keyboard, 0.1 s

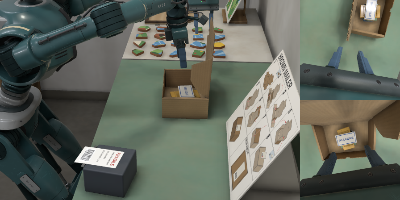R 100 641 1487, 13 99 1, 6 0 -100, 75. L 193 620 1700, 2 94 -35, -100 5 7, 40. Base. Camera 814, 0 47 88, 100 1 0

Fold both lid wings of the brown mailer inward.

R> d1 r16 s19 l3 x34
